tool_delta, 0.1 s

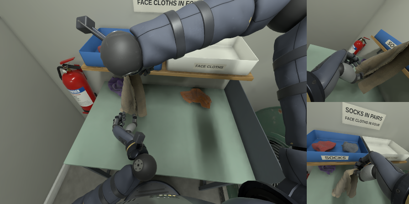R -67 268 362, -29 89 36, 53 -17 83, 0, tips 16 41 123, 23 55 126, 5 54 126, -12 47 122, -28 49 109. L -106 450 283, 12 27 96, 99 0 -12, 28, tips 14 -25 124, 21 -68 125, 4 -68 125, -13 -68 122, -28 -70 110. Base. Head -6 52. Camera 1486, 0 78 62, 100 0 0

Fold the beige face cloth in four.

R503498502497496512500t504534481i496478490m499488493r500500500l500501500 L501495502504501499500t499501500i500500500m499501500r500500500l500500500 B500500500 E499500
